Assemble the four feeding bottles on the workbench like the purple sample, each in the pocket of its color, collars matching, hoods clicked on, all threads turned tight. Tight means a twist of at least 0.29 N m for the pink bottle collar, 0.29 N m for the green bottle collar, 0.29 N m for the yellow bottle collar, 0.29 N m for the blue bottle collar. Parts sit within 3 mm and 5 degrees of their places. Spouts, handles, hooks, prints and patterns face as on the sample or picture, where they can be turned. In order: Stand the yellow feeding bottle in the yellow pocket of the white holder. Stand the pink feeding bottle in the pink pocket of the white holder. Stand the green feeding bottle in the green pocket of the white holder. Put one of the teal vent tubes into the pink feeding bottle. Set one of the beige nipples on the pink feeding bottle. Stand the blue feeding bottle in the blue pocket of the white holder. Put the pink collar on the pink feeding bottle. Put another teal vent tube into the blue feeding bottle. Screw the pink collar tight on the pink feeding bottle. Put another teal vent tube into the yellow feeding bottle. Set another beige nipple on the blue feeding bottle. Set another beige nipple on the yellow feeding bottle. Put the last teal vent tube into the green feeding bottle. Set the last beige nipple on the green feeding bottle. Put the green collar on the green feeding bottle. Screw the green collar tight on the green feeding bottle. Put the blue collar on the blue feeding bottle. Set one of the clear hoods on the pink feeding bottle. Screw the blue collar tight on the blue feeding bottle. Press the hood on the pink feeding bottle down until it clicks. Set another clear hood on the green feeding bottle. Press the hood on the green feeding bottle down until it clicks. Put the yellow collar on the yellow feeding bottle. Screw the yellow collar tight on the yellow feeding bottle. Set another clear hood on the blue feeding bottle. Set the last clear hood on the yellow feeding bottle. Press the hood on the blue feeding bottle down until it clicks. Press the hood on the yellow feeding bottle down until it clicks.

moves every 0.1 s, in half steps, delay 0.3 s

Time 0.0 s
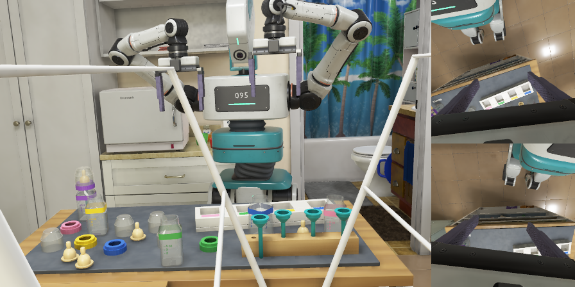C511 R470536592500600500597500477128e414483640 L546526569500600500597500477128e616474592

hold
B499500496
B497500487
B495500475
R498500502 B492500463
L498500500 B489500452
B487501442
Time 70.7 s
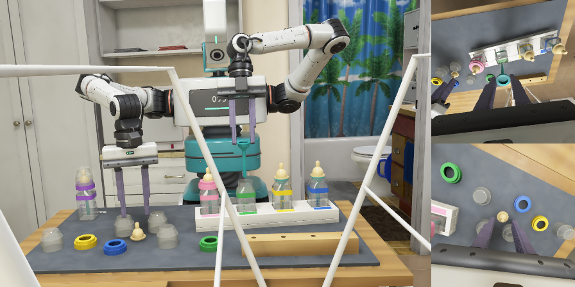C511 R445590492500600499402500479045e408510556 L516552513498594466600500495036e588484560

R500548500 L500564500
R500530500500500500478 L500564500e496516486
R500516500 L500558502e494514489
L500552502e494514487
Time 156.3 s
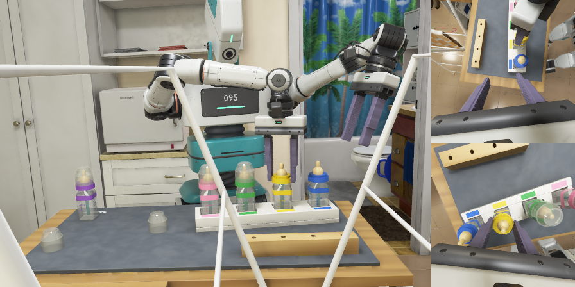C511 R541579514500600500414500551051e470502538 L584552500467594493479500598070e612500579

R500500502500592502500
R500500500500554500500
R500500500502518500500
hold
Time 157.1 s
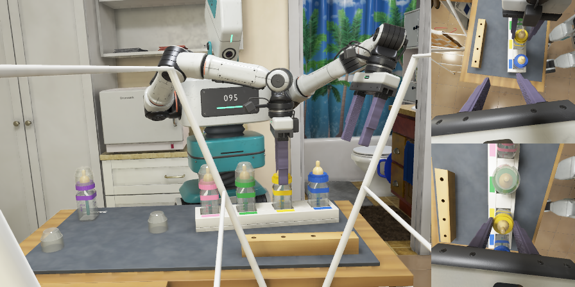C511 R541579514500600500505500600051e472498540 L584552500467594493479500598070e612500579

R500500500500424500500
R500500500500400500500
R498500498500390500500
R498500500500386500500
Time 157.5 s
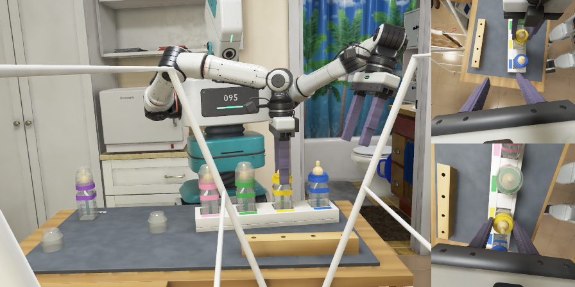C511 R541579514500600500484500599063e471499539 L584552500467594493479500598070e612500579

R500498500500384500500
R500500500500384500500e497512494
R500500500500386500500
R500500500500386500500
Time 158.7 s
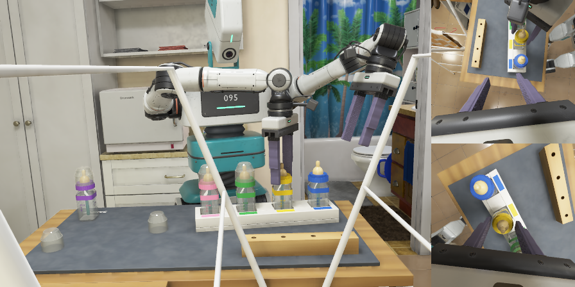C511 R540579514500600500453500412063e469510535 L584552500467594493479500598070e612500579

R500500498500384500500e498506498
R500500498500384500500
R500500500500384500500
R500500500500386500500
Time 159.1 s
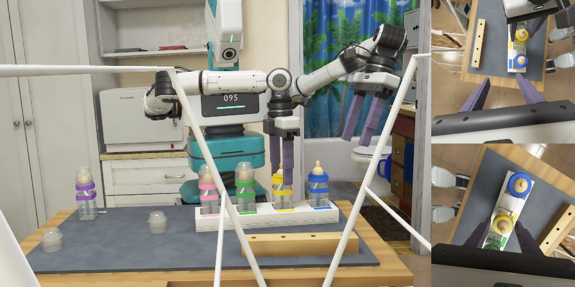C511 R541579514500600500547500412063e468513534 L584552500467594493479500598070e612500579

R500500500500386500500
R500502500500384500500
R500500500500384500500
R500500500500384500500
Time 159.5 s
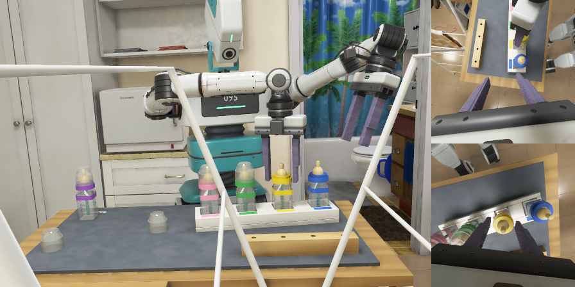C511 R541579514500600500595500469063e468514533 L584552500467594493479500598070e612500579

R502500502500386500500
R502500500500394500500
R500500500500410500485
R500500500500446500500
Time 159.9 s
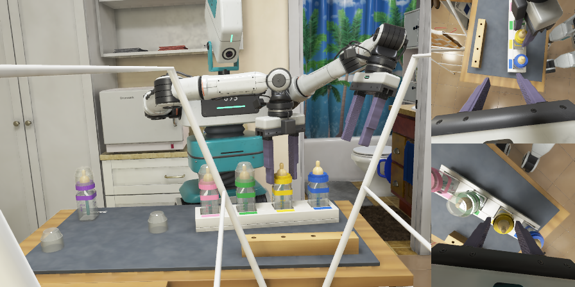C511 R541579514500600500584500554063e468517533 L584552500467594493479500598070e612500579

R500500500498480500500
hold
R500500500500500500500
hold
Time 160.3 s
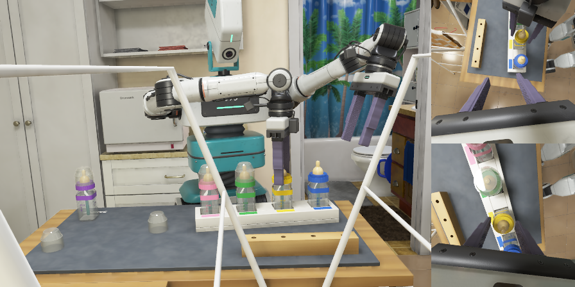C511 R541579514500600501535499594063e468518533 L584552500467594493479500598070e612500579

R500500500500500500496
hold
hold
R500500500500538500500
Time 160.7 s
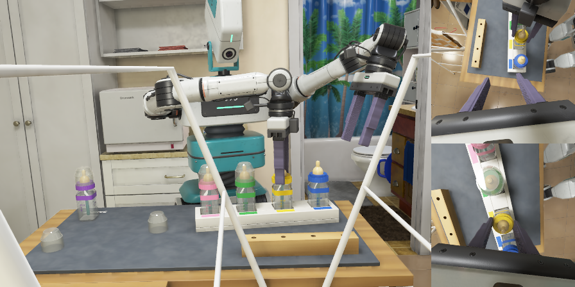C511 R541579514500600500534500594052e468518533 L584552500467594493479500598070e612500579

R500500500500578500500e500490502
R500500500500598500500
R500500500502606500500
R500500500502610500500
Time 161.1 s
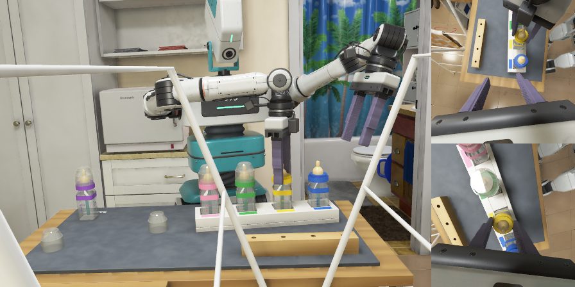C511 R541579514500600500559500581052e468517533 L584552500467594493479500598070e612500579

R500500502500612500500
R500500502500612500500
R500500500500610500500
R500500500500610500500
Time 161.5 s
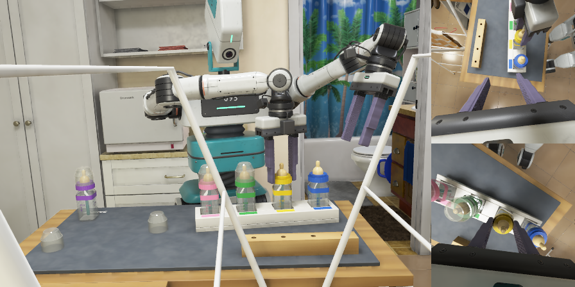C511 R541579514500600500598500522052e468516533 L584552500467594493479500598070e612500579

R500500500500612500500e499482504
R500500500500612500500
R500500500500612500500
R500500502500612500500
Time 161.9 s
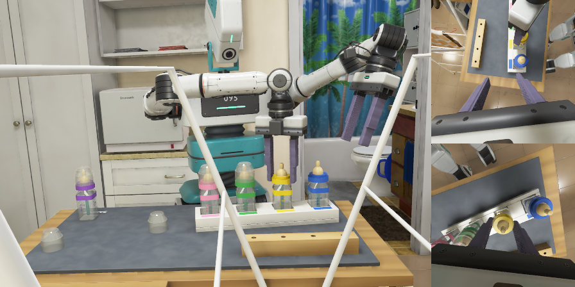C511 R541579514499600500581500442052e468515533 L584552500467594493479500598070e612500579

R500500502500612500500
R500500502500610500500
R500500500500610500500
R500500500500612500500
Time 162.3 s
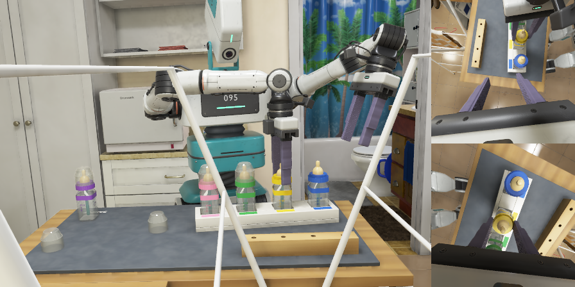C511 R541579514500600500509500400052e468511534 L584552500467594493479500598070e612500579

R500500500500612500500
R500500502500612500500
R500500502500612502500
R500500500500610502500e507482509
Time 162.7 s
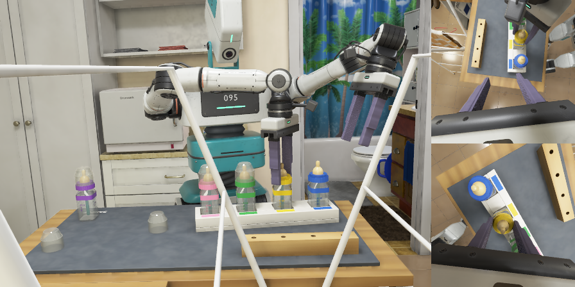C511 R541579514500600500432500427052e468509535 L584552500467594493479500598070e612500579

R500500500500610500490
R500500500500612500500
R500500500500610500500
R500500500500602502500
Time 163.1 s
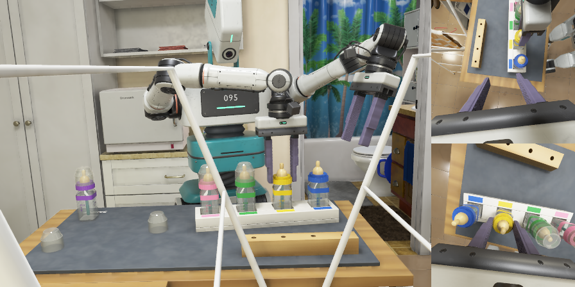C511 R541579514500600500401500513052e469505536 L584552500467594493479500598070e612500579

R500500500500588502500
R500500500500562500500
R500500500500534500500
R500500500500522500500
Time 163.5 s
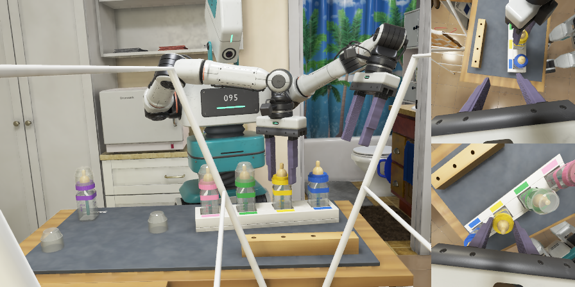C511 R541579514500600500437500578052e470502538 L584552500467594493479500598070e612500579

R500500500500520500500
R500500500500520500500
R500500500500520500500
R500500500500520500500
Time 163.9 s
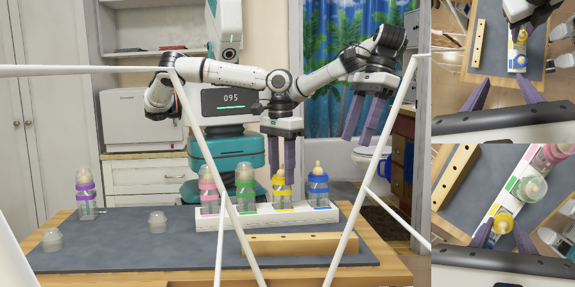C511 R541579514500600500456500590052e470501538 L584552500467594493479500598070e612500579

R500500500500520500500
R500500500500520500500
R500500500502522500500
R500500500502522500500e507492505
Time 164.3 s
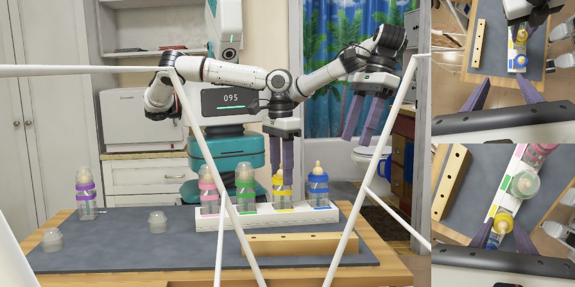C511 R541579514500600500470500595052e471500539 L584552500467594493479500598070e612500579

R500500500500520500500
R500500502500518500500
R500500500500496500500
hold
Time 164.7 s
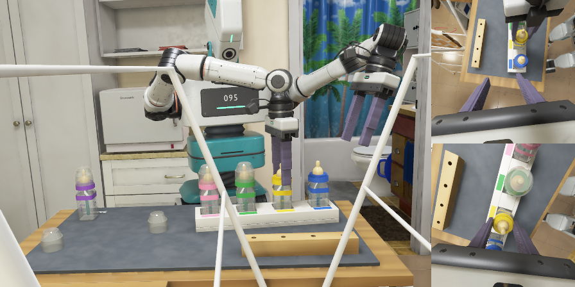C511 R541579514500600500482500598052e471499539 L584552500467594493479500598070e612500579

hold
hold
hold
R500500500500506500500
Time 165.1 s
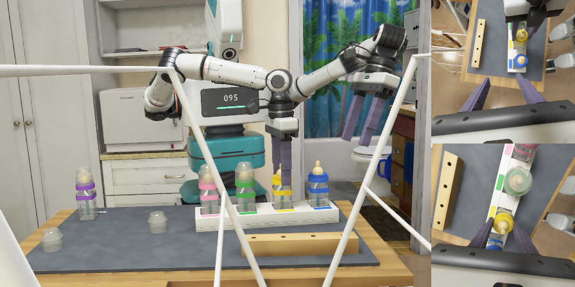C511 R541579514500600500482500598052e471499540 L584552500467594493479500598070e612500579

R500500500500512500500
R500500500500512500500
R500500500500508500500
R500500500500508500500
hold
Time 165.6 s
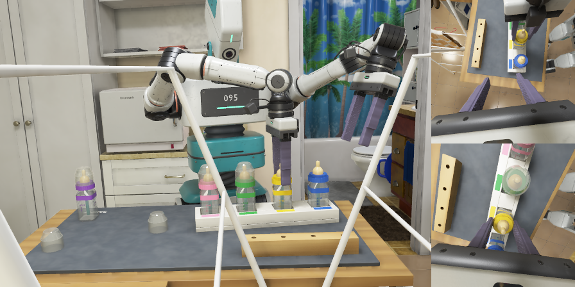C511 R541579514500600500486500599052e471499540 L584552500467594493479500598070e612500579

hold
R500500500500496500500
R500500500500488500500
R500500500500486500500
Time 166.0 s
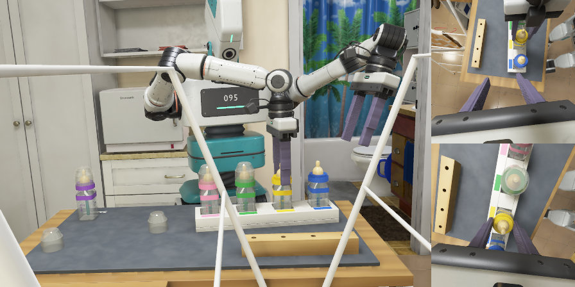C511 R541579514500600500489500599052e471499540 L584552500467594493479500598070e612500579

R500500500500488500515
R500500500500492500500
hold
hold
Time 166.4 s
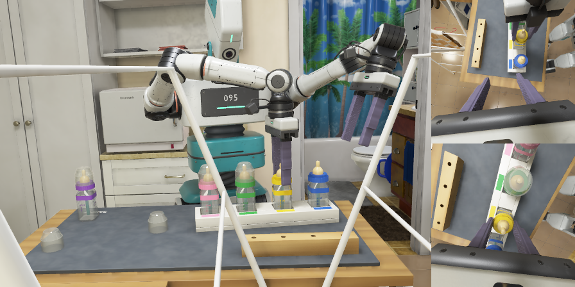C511 R541579514500600500481500598052e471499540 L584552500467594493479500598070e612500579

hold
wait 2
R500486500
R500468500
R500442498
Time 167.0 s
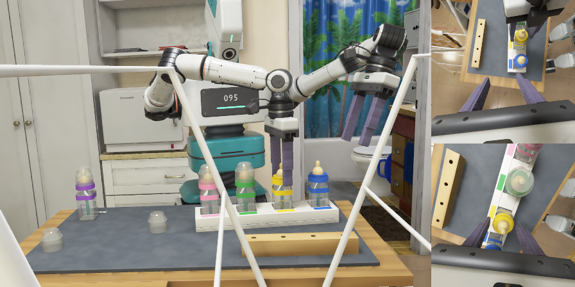C511 R541579514500600500479500598067e471499540 L584552500467594493479500598070e612500579

R496424499500498502500
R485426492501490504500
R468442484499480508504
R440460470494464515500
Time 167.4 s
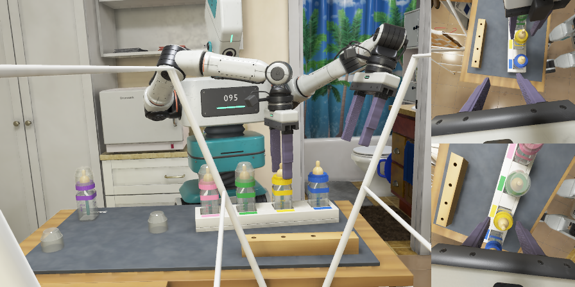C511 R541570514500600500478500598067e471495542 L584552500467594493479500598070e612500579

R416474457491450521500
R405478450487444524500
R404478448485442522500
R409478453485444520500
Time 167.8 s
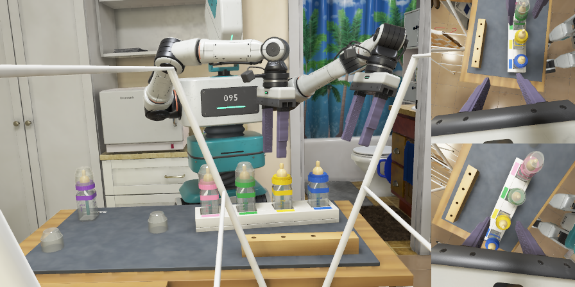C511 R531558509492600496458501591067e466491543 L584552500466594493479500598070e612500579

R418482458484452516500
R441486469487464512500
R465492482493478507500
R485496492
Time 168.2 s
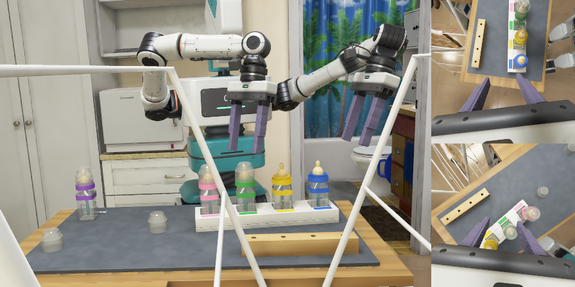C511 R513554499483597481428500569071e456487543 L584552500466594493479500598070e612500579

hold
R500500500500500500500
hold
B500500499
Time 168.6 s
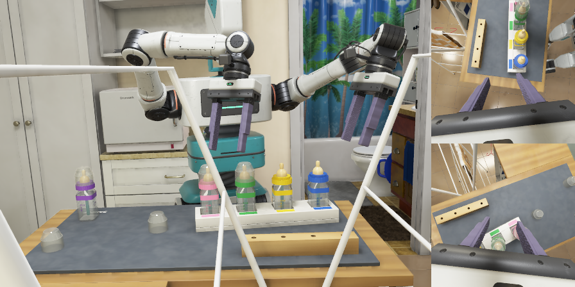C511 R503552494482594472416500554071e447485544 L584552500467594493479500598070e612500579

B500500490
B500500473
R498500498 L496500499 B500500456
R496500499 B500500445
R496500501 B500500440
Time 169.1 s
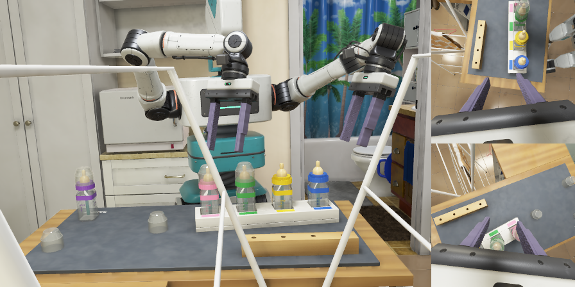C511 R499552495480594472418500557071e444485546 L580552497466594494482500598070e610500575

L500500500 B500500443
R500500500 B500500452
B500500467
R502500500 B500500486
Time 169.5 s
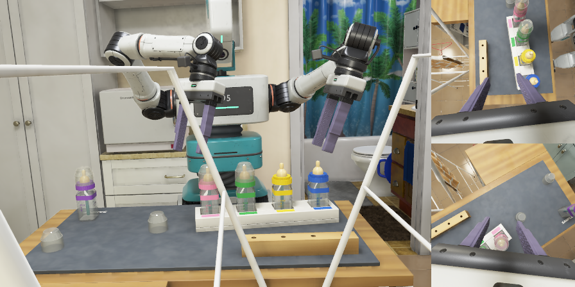C511 R477552497477594476428500569071e433485554 L557552487466594499498500600070e602500561

R506500499 L506500501
hold
hold
hold
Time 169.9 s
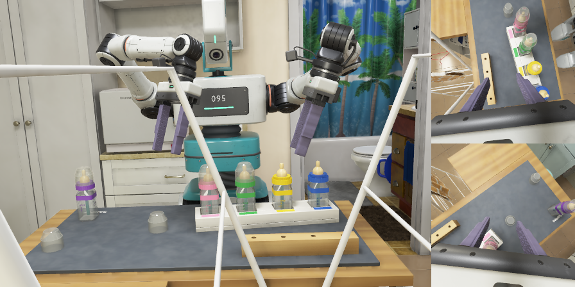C511 R466552499475594477434500575071e425485562 L545552483466594502506500600070e594500551

R486506498 L484502504
R469516494 L469504508
R442530488 L439504514
R419540482 L412506522
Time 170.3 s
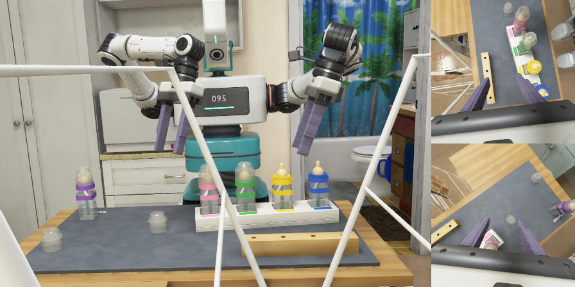C511 R467552499475594477433500575071e426485562 L546552483466594502506500600070e594500552

R403546483 L395508526e465486493
R397548481 L391508527e454484490
R394552480 L389510529e450488488
R394552480 L387510529e444492487
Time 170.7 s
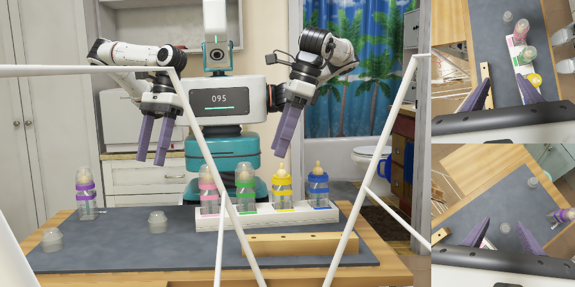C511 R453559496475594478433500575071e417489563 L531554487466594502506500600070e592499551

R394550480 L387510527e438494488
R394550480 L389510527e434496491
R396550479 L391514527e430500491
R396550479e455550514 L395522526e429506493
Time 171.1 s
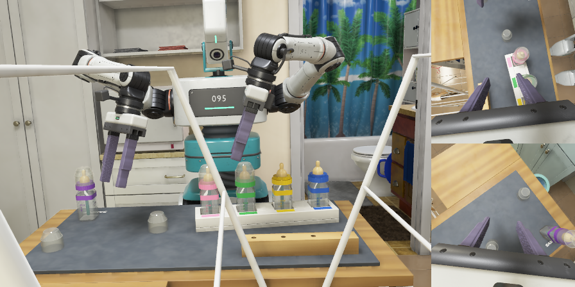C511 R429571492475594478433500575071e403496566 L506556493466594502506500600070e580496549

R401548481 L404544525
R411544484 L416568521
R436530486498498502500 L424582518
R460518491 L428584518
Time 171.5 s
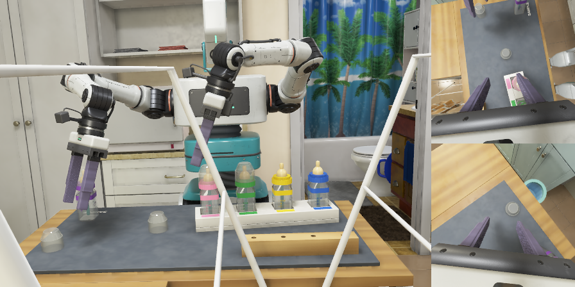C511 R406582488475594478433500575071e393505569 L482560499466594502506500600070e564496547

R481508496 L432580517
L437572514e445536499
L455554510
L473532506
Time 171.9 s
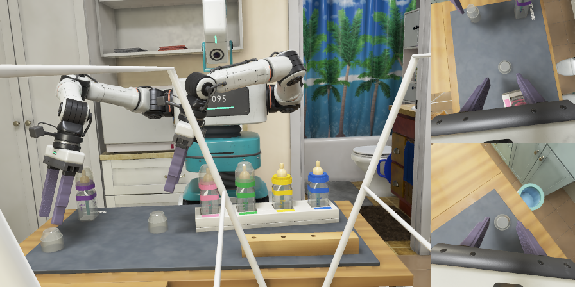C511 R394588485475594477433500574071e388511571 L465578504466594502506500600070e551504544

L488514504
L498504500
hold
L500500498500498500500
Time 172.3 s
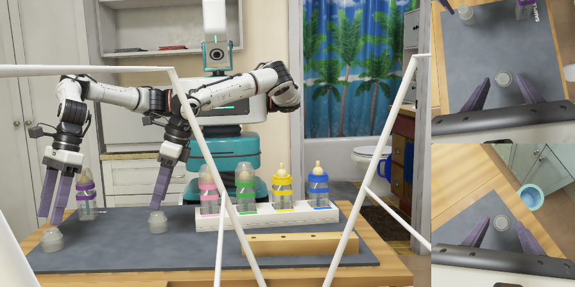C511 R393588485474594477433500574071e388511571 L456588506466594502506500600070e542511544

hold
L500500500
R500502498
R502514498 L500512500
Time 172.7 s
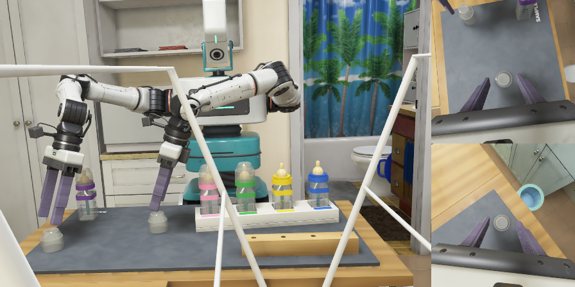C511 R393588485474594477433500574071e388511571 L456589506466594502505500600070e542511544

R502530498 L500528500
R502546498 L500548502
R502556500 L500554502
R500546500 L500546500
R500530500500500500486 L500528500500500500486
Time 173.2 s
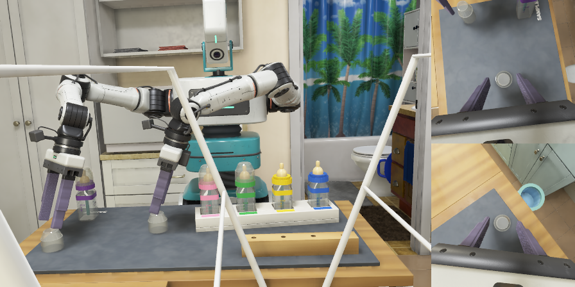C511 R394591485474594477433500574071e389512570 L456592506466594502505500600070e542513544

R500514500 L500514500
R500506500 L500506500
R500502500 L500502500
hold
